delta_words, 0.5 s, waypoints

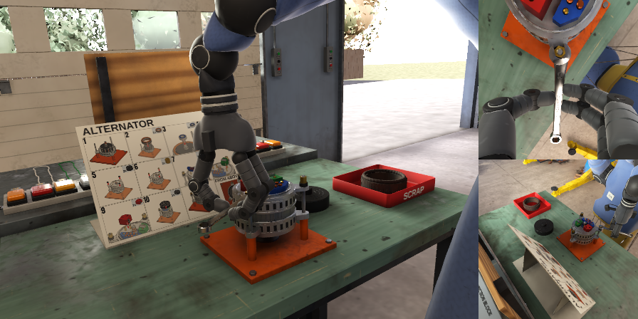R -27 248 573, 4 100 -3, 87 -5 -49, 7, tips 0 -15 157, 15 15 159, -15 14 161. Base. Camera 1207, -1 26 97, 100 6 0

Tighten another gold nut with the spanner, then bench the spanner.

R right 1 up 1 near 9 ccw 2 close 7t500514490i500487493m500485492 B500500500
